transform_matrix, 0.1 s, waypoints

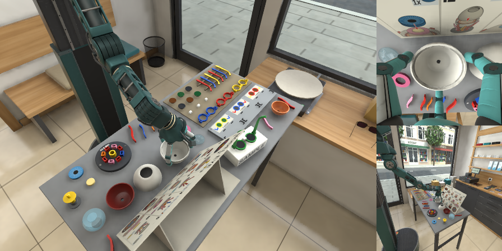R 611 13 53, 0 0 -100, -43 -91 0, 111, tips 0 -66 153, 54 31 152, -54 31 152. Base. Camera 1013 -279 759, -49 44 -75, 66 75 1
matrix: 0.905 -0.425 -0.001 0.611 -0.425 -0.905 0.000 0.013 -0.001 0.001 -1.000 0.053; gripper: 0.111; thumb: 0.000 -0.066 0.153; index: 0.054 0.031 0.152; middle: -0.054 0.031 0.152
base: 0.000 0.000 0.000

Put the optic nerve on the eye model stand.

matrix: 0.909 -0.417 0.002 0.611 -0.417 -0.909 -0.001 0.013 0.002 0.000 -1.000 0.055; gripper: 0.114; thumb: 0.000 -0.067 0.153; index: 0.056 0.032 0.152; middle: -0.056 0.032 0.152
